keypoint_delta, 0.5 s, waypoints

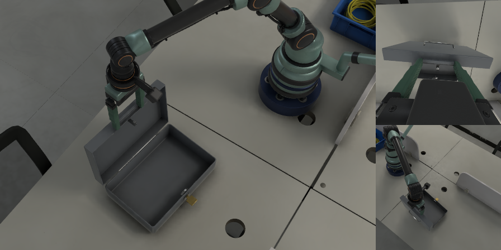R -106 1090 655, 0 100 0, 65 0 76, 70. Camera 1326, 3 87 50, 100 -3 0

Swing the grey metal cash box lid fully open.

R479503517504501503498501496
